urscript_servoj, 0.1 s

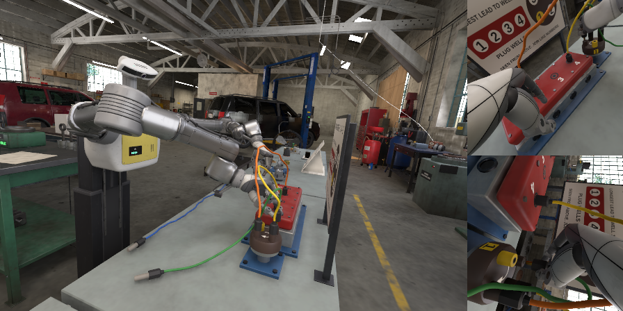R joints 91 49 -94 99 -159 50 -151, 772 -119 163, 74 -40 -53, 50 86 5, 7, tips 16 34 134, 17 66 135, 7 49 68, -11 46 60. L joints 59 75 -56 124 68 -55 49, 620 230 195, -5 -17 -98, -93 37 -1, 23, tips 14 -23 134, 16 -78 135, 7 -47 80, -11 -44 71. Torso joints 734. Base. Camera 871 -805 461, -34 92 -18, 93 36 8
servoj([1.5835, 0.8488, -1.6322, 1.7239, -2.7669, 0.8696, -2.6277]) # right
rq_move(238) # right
set_thumb([0.016, 0.034, 0.134]) # right
set_index([0.017, 0.066, 0.135]) # right
set_middle([0.007, 0.049, 0.068]) # right
set_ring([-0.011, 0.046, 0.060]) # right
servoj([1.0287, 1.3131, -0.9829, 2.1701, 1.1908, -0.9602, 0.8613]) # left
rq_move(199) # left
set_thumb([0.014, -0.023, 0.134]) # left
set_index([0.016, -0.078, 0.135]) # left
set_middle([0.007, -0.047, 0.080]) # left
set_ring([-0.011, -0.044, 0.071]) # left
set_torso([0.734])
set_base([0.000, 0.000, 0.0000])

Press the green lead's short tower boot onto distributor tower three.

servoj([1.5741, 0.8450, -1.6322, 1.7217, -2.7799, 0.8702, -2.6226]) # right
rq_move(255) # right
set_thumb([0.021, 0.065, 0.120]) # right
set_index([0.023, 0.035, 0.120]) # right
rq_move(198) # left
set_thumb([0.014, -0.024, 0.134]) # left
set_base([0.000, 0.000, 0.0003])
